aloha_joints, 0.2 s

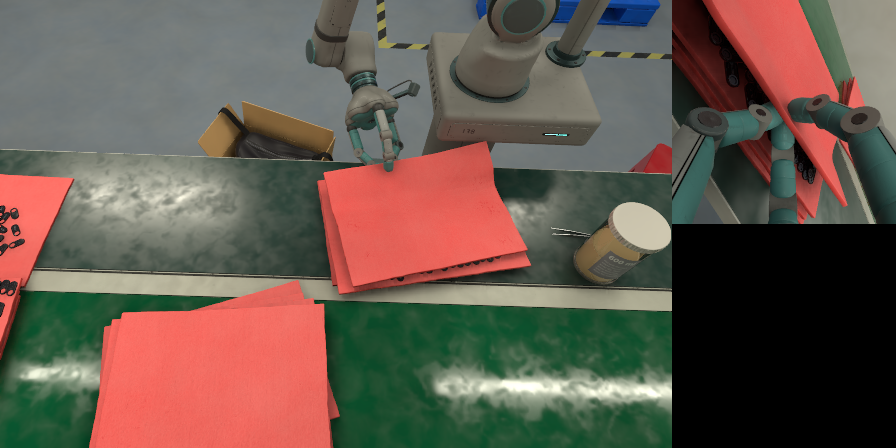R joints 98 17 43 107 62 76 -108, 203 -222 53, 90 26 -34, 41 -78 47, 2, tips 0 -10 177, 13 7 179, -7 3 177. Camera 813 -339 791, -53 2 -85, -2 100 3
[1.705, 0.288, 0.752, 1.873, 1.090, 1.323, -1.878, 0.01, 0.000, -0.010, 0.177, 0.013, 0.007, 0.179, -0.007, 0.003, 0.177]

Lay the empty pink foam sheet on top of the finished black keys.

[1.704, 0.287, 0.752, 1.873, 1.090, 1.322, -1.877, 0.00, 0.000, 0.000, 0.171, -0.004, -0.002, 0.169, 0.008, -0.005, 0.167]
